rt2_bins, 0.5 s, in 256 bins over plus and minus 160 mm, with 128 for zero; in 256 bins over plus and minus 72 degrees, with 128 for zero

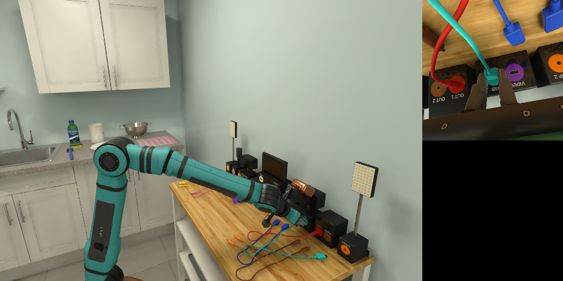R 721 -490 909, 73 -17 -66, 23 97 0, 18. Camera -49 -911 1482, 60 76 -27, 78 -62 -3

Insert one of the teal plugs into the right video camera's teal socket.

0 135 126 128 128 128 128 234
